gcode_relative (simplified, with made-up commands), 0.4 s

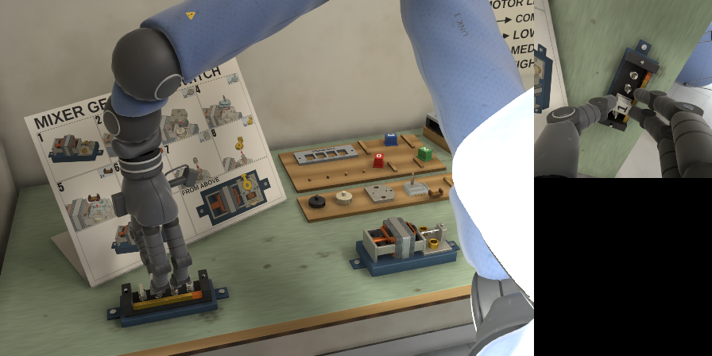R 602 -330 65, -2 3 -100, -78 62 4, 20, tips 0 -21 177, 15 26 178, -15 17 179. Base. Camera 184 333 662, 29 -82 -50, -95 -31 -5

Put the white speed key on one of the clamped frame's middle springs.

G91 G1 X0.0 Y0.0 Z0.0 A0.0 B0.0 C0.0 S25.3
M100 (thumb) 0.0 -13.5 3.8
M100 (index) 0.0 1.9 0.0
M100 (middle) 0.0 16.4 5.3
